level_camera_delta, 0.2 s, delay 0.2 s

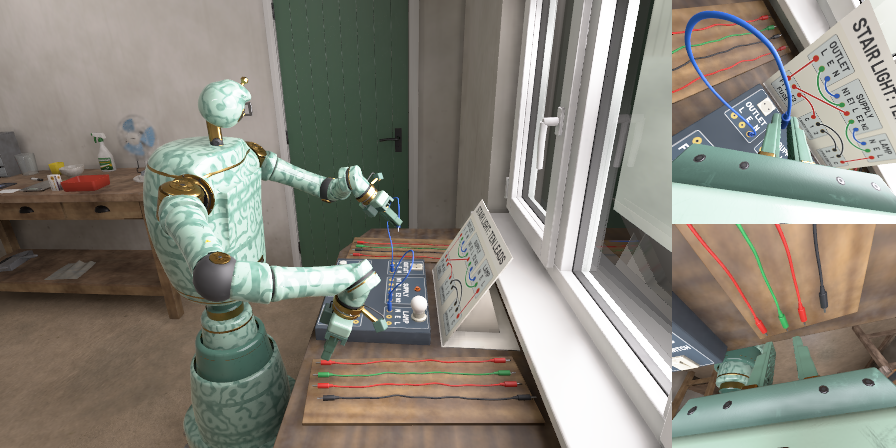R -61 628 779, -39 92 7, -16 1 -99, 26. L 162 496 1226, 67 74 4, 45 -36 -81, 10. Base. Camera 717, -2 37 93, 100 7 0

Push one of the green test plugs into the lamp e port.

R491509500500500501500 L474553446543561478490 B500500500
